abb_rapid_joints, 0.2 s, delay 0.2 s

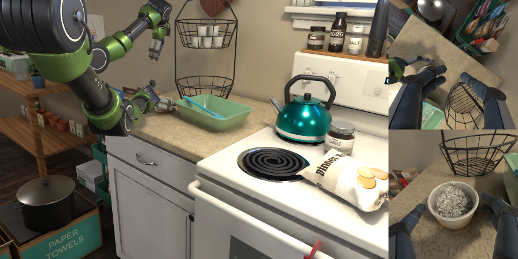R joints -34 38 50 52 -29 50, 758 239 946, 87 23 -43, 26 -97 0, 105, tips 0 -62 145, 12 61 147, -12 61 147. L joints -1 58 64 -34 -80 -162, 804 315 1145, 4 32 -95, 87 46 19, 26, tips 0 22 145, 12 -21 147, -12 -21 147. Torso joints 624. Camera -168 -792 1406, 68 62 -39, 67 -74 1
T_ROB_R: MoveAbsJ [-34.2,37.9,50.0,52.3,-28.6,49.8], vmax, fine, tool0;
T_ROB_R: g_MoveTo 105.4;
T_ROB_R: Set_thumb [0.0,-61.8,145.2];
T_ROB_R: Set_index [11.5,60.8,146.9];
T_ROB_R: Set_middle [-11.5,60.7,146.7];
T_ROB_L: MoveAbsJ [-1.0,57.9,63.7,-34.0,-79.7,-162.3], vmax, fine, tool0;
T_ROB_L: g_MoveTo 25.8;
T_ROB_L: Set_thumb [0.0,21.9,145.5];
T_ROB_L: Set_index [11.5,-20.7,147.0];
T_ROB_L: Set_middle [-11.5,-21.2,146.8];
Set_torso [623.6];

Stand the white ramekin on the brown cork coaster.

T_ROB_R: MoveAbsJ [-35.0,32.2,63.2,42.2,-33.1,61.6], vmax, fine, tool0;
T_ROB_R: g_MoveTo 106.4;
T_ROB_R: Set_thumb [0.0,-62.1,145.1];
T_ROB_R: Set_index [11.5,61.1,146.9];
T_ROB_R: Set_middle [-11.5,61.1,146.6];
T_ROB_L: MoveAbsJ [-1.0,57.9,63.8,-34.0,-79.8,-162.3], vmax, fine, tool0;
T_ROB_L: Set_thumb [0.0,22.0,145.4];
T_ROB_L: Set_index [11.5,-20.6,147.0];
T_ROB_L: Set_middle [-11.5,-21.4,146.7];
